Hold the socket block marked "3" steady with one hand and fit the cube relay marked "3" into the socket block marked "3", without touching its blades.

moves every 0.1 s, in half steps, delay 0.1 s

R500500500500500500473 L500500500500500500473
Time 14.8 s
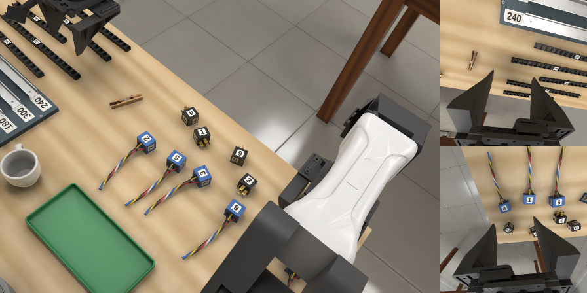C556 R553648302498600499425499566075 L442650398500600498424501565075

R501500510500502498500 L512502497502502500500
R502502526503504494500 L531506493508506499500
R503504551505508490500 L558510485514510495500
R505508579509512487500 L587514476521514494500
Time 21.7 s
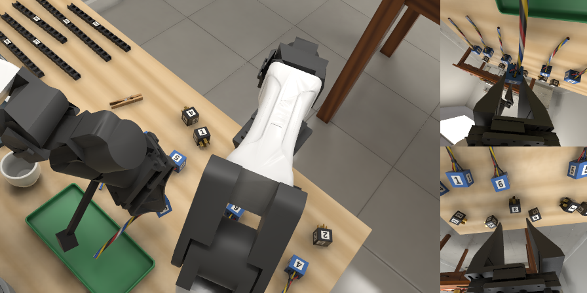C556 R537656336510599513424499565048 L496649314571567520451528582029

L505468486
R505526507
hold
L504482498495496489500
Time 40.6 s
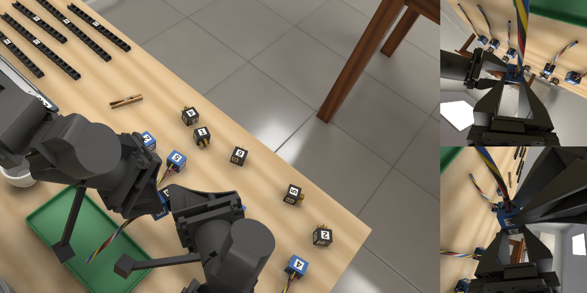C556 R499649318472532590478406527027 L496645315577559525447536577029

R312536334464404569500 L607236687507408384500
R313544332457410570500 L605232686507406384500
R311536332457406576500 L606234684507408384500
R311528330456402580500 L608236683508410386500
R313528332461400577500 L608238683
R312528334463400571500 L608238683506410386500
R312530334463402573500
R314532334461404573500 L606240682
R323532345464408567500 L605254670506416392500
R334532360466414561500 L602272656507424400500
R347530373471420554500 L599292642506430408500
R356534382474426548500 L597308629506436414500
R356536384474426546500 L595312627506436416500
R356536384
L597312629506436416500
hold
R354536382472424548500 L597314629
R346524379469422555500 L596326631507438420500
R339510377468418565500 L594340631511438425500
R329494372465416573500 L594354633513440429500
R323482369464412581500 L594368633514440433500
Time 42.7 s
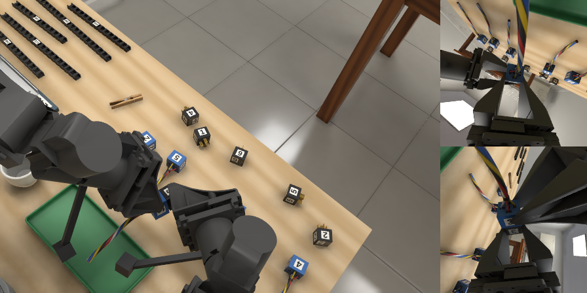C556 R500648319472531591478406525027 L496645315577559525447536577029

R325474371473406578500 L592374633514440435500
R329468376483400571500 L590378633514440437500
R332472380491402559500 L590378637514438435500
R336480386496406548500 L590378639514436435500
R338488389494412544500 L591374645514432433500
R337496391492420543500 L591370649514430431500
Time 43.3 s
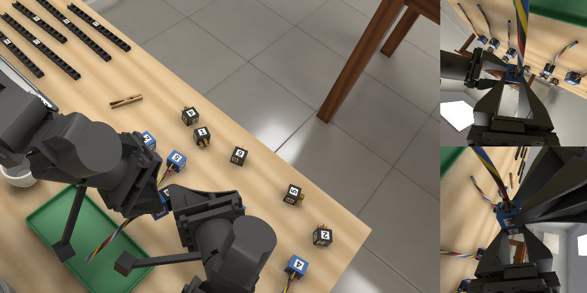C556 R499647318472532591481406527027 L496645315577559524448536577029

R336504388484428547500 L593366649515430429500
R332510384475432554500 L595362651
R328508380468424565500 L595360647517432429500
R323500377465414577500 L597360646517434429500
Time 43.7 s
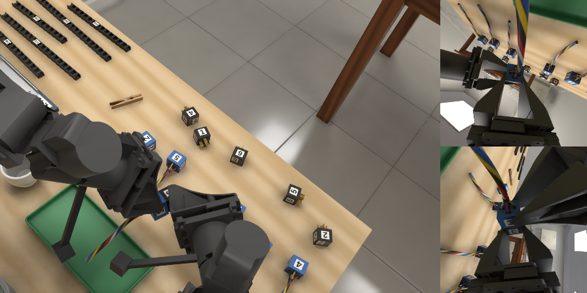C556 R499647318478531593480406527027 L496645315577559524448536577029

R321492375469402579500 L597362642517436429500
R321482373473394578500 L596366637516438431500
R325474375483388571500 L594372635514438433500
R328468378492384562500 L594376633512438435500
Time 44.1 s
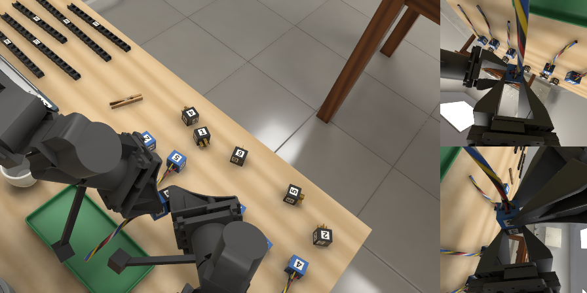C556 R499648318477533592485406530027 L496645315577559524448536578029

R332472382499390552500 L592376635
R336480384502398542500 L592378637512436435500
R336488386498408542500 L591374641512434433500
R338494387494416542500 L591370643512432431500
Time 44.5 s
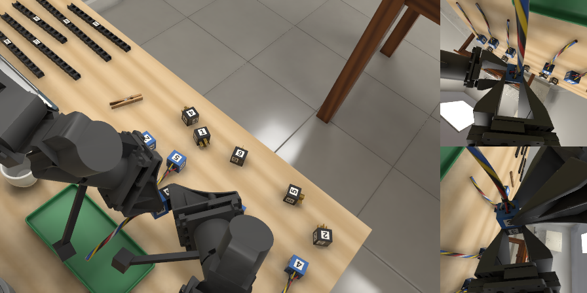C556 R499648319474533591483406529027 L496645315577559525447536577029

R334502384488420547500 L593364645515430429500
R332508382481424552500 L593360647
R327506378474418562500 L593360645517432429500
R323498377471410570500 L595360645515434429500
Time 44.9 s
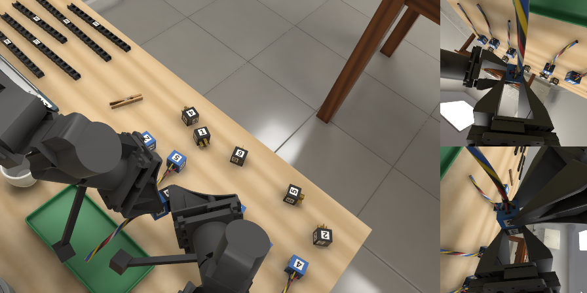C556 R499648318477532592483406528027 L496645315577559524448536577029

R323490377475402570500 L595364641515436429500
R323484377480396568500 L594368639514436431500
R328482382489394559500 L592372639512436433500
R332484386493396550500 L591374641
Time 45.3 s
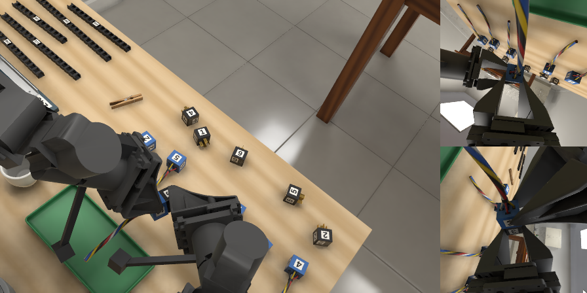C556 R499648318477533592485406530027 L496645315577559524448536578029

R332490384491404549500 L591370643512434431500
R330496380485410553500 L593366641513432429500
R327492378483406559500 L594366639514434431500
R325486373484400563500 L594368635514436431500
R328486378487400557500 L592370637514436433500
R330486380491400553500 L592372637
R330486380489402553500
R330488380487404555500 L594370637
R332490384487406555500 L592372633512438433500
R336490386487408553500 L591376629512438435500
R338490389 L589378629512440435500
R338490389487408551500
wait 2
R349496398487416549500 L585380618512444439500
R362504409486426547500 L582384610511448441500
R375510418486434543500 L577388600509452445500
R388514427484442541500 L574394589509458449500
R401514437487448535500 L567406578508462455500
R414514448489456529500 L558420568506468460500
R428510457492462523500 L549434555505474466500
R441508468494470520500 L540448544504478474500
R454504476497476514500 L531460533504484480500
R467502485499482510500 L522470524501488484500
R481498492501488506500 L515482515501492490500
R496494500504496502500 L504494504500496498500
R519486512507508495500 L485512491497504508500
R540478522511518489500 L468528477497510516500
R544478524511518487500 L464532475496512518500
R538478522511516489500 L468530481496510518500
R513486509507504495500 L486512499499502508500
R492494499504494500500 L505496514500494498500
R486494497502492502500 L508492517500492496500
R486496497
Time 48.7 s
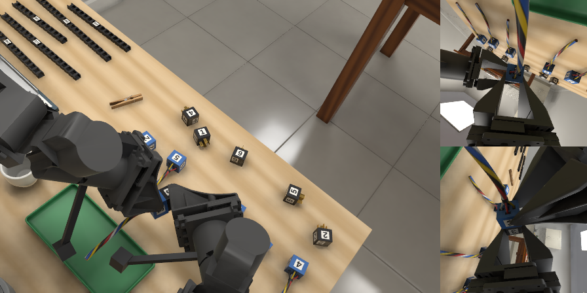C556 R501647319479532593485405529027 L496645314577560523449535578029

L507492511
hold
R492496497502494502523
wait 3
R496496498
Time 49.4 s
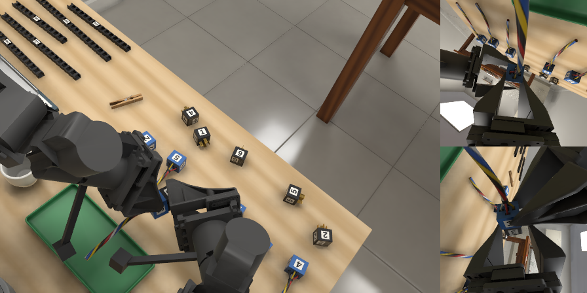C556 R500647319478531592485405528050 L496645314577560523449535578029

R503492488
R514488475
R528482458
R541476446498498500500
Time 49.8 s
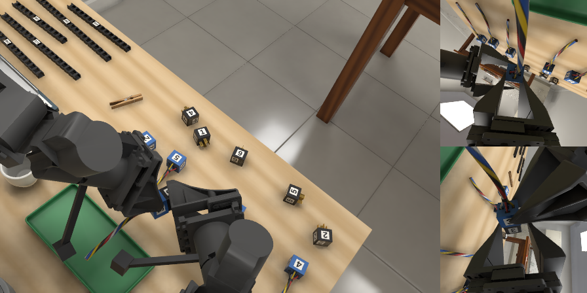C556 R502646318478531593485405528050 L496645314577560523449535578029

R556478457488500497500
R568480476476504498500 L509492511500496496500
R578484499466506495500 L520494520506498501500
R579496509458508496500 L535496533512500505500
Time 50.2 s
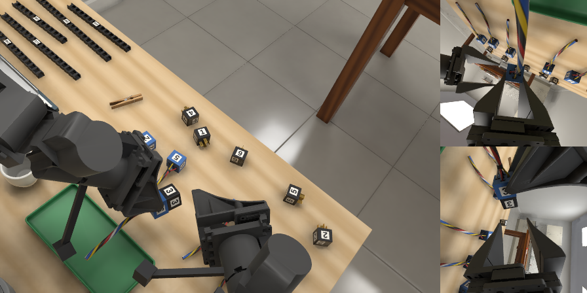C556 R513642314484534593484407532050 L496645314577560523449535578029

R577516511450510495500 L557500553521506512500
R576532505444512495500 L574506569528510519500
R574540499442514495500 L582516586536516525500
R573540493442512493500 L582530596539522530500
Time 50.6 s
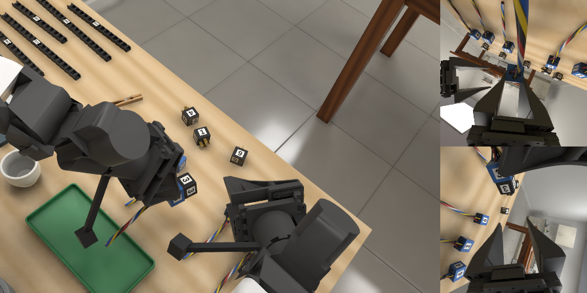C556 R525640318489550586483414548050 L503645321574561528447527580029

R566538486444510493500 L572546593537524534500
R556536481448508493500 L555558583533524531500
R544532478454506494500 L535566559524520526500
R534530475460504494500 L517570534
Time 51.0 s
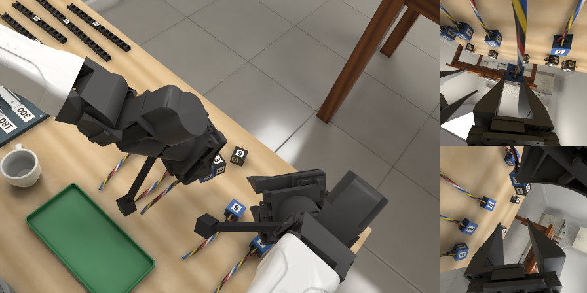C556 R534642319495567574482427566050 L515650335569564533451508587029

R524524476 L513570515509512509500
L518564504504508500500
L518562502
L514562501
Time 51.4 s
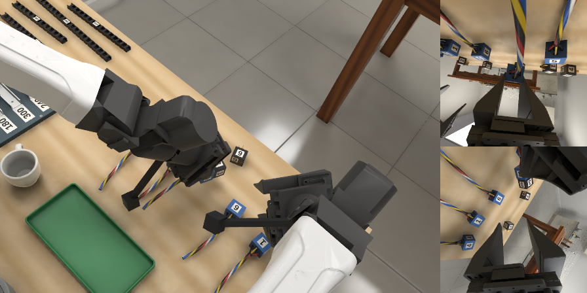C556 R537645317497575566482435574050 L516659338566567533454501589029

L510556503
L508548503500502498500
L508540503500502498500
L506536503500502500500
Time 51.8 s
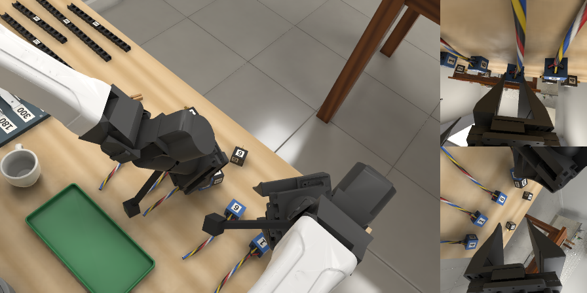C556 R537645316496577564482436575050 L516666337566567533455501589029

L504534504
L500534504502502502500
L498532504502502504500
L495530506
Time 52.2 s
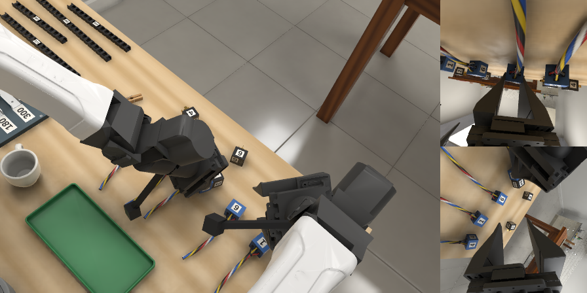C556 R537645316496577564482436575050 L516669337566567533455501589029

hold
hold
L496524504500502504527
hold
hold
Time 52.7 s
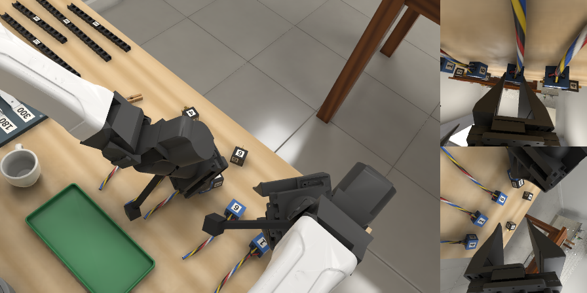C556 R537645316496577564482436575050 L516669337567567533455501589040

hold
L495520506
L496496504500500502500
L494470501500500500500
L490456499
L486444497502498500500
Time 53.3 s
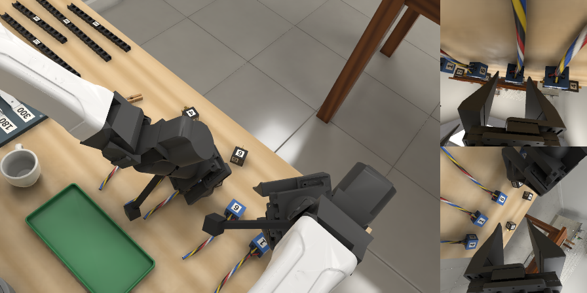C556 R537645316497577564482436575050 L516669337566567533455500589056

L493424493501496494500
L501408492501496490500
L501400490
L495400491499498492500
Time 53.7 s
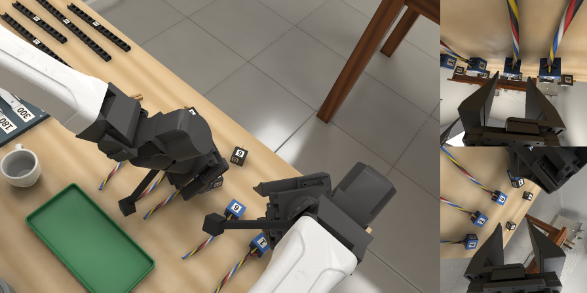C556 R537645316497577564482436575050 L514664337565568533455500589056

L483406510500494496500
L476416538500490500500
L476434562500484502500
L479452576500480502500
